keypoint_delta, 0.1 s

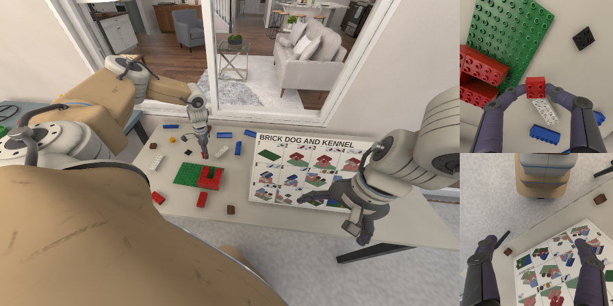R 249 396 133, 0 100 0, -74 0 67, 126, tips 0 -74 146, 0 74 147. L -125 574 510, 0 100 0, -37 0 93, 25, tips 0 20 145, 0 -21 146. Base. Head 42 48. Camera 640, 0 75 67, 100 0 0

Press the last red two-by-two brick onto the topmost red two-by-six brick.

R501500500499501501499500501 L500500501506501485495501513t500471485i500541476 B489500520 E499500
